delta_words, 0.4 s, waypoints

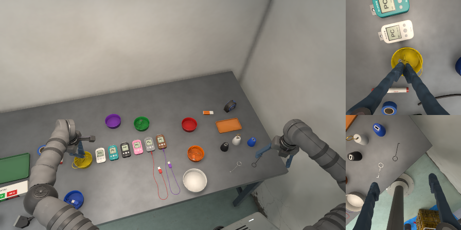R 502 1034 470, 0 100 0, 94 0 -33, 124. L -418 1162 536, 0 100 0, -10 0 -100, 0. Camera 1227, 3 83 56, 100 -4 0

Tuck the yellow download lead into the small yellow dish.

R right 0 L right 8 down 39 near 7 cw 3 open 16
